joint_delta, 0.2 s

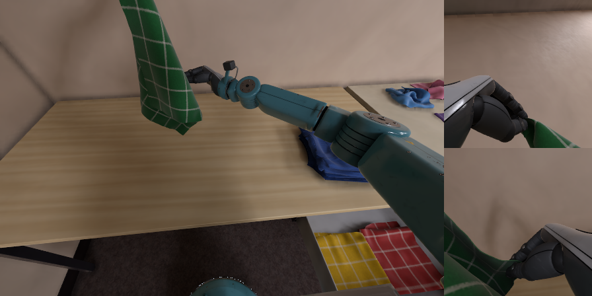R joints 81 19 -78 67 132 -7 26, 674 69 1077, 1 99 -10, 100 -1 2, 0, tips 16 42 126, 22 51 126, 4 48 125. L joints 105 41 -54 85 87 -38 4, 630 129 1374, 60 -56 -57, -42 39 -82, 0, tips 13 -42 123, 19 -54 125, 4 -53 124. Torso joints 277. Base. Head -6 49. Camera 158 -8 1330, 66 -7 -75, -10 -99 0

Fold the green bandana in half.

R596527387493560484498500t503532485i497477489m501490495 L495501489495466513521500t505478490i500517492m500507497 B500500500
